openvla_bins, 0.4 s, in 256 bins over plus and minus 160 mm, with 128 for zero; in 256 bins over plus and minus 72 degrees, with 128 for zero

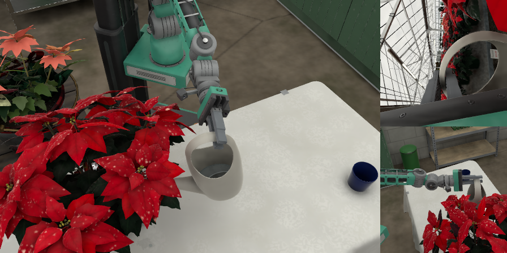R 75 39 937, 12 77 -63, -31 63 71, 12. Camera 1163, -1 -64 -77

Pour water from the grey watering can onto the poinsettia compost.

110 121 122 128 128 125 1
